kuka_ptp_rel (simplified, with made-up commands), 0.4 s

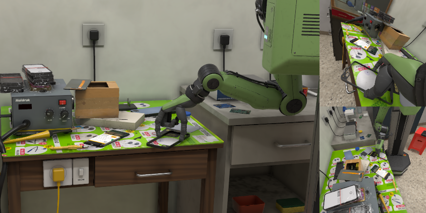R joints -23 20 136 -78 48, 358 -235 20, 9 15 -98, 86 -51 0, 44, tips 15 6 125, 15 87 125, 6 43 74, -10 40 66. Torso joints 598. Camera 461 1363 527, -4 -97 -25, -100 3 3

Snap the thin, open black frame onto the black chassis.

PTP_REL {A1 -0.06, A2 -0.03, A3 -0.04, A4 0.11, A5 -0.02}
GRIP(41.6)
SET_thumb({thumb_x 0.0, thumb_y -0.7, thumb_z 0.1})
SET_index({index_x 0.0, index_y -5.9, index_z -0.1})
